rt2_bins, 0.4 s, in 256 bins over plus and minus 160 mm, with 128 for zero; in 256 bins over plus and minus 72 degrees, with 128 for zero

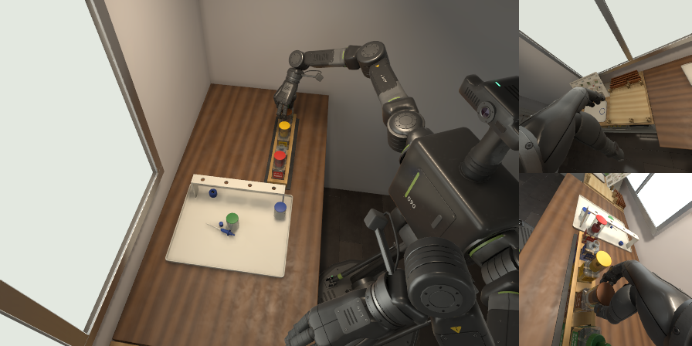R 198 -688 145, 1 0 -100, 77 64 1, 37, tips 14 18 124, 25 70 125, 6 70 125, -10 43 56, -22 42 51. L 477 235 561, 0 0 -100, -100 0 0, 96, tips 15 12 123, 21 -106 124, 4 -106 125, -13 -107 122, -28 -104 102. Base. Camera 618 339 1154, -17 -59 -79, -96 28 0

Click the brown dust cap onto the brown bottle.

0 128 128 127 128 128 127 142 127 116 130 129 134 129 128 135 129 128 128 128 128 128 128 128 128 128 128 128 128 0 128 128 128 128 128 128 128 128 128 128 128 128 128 128 128 128 128 128
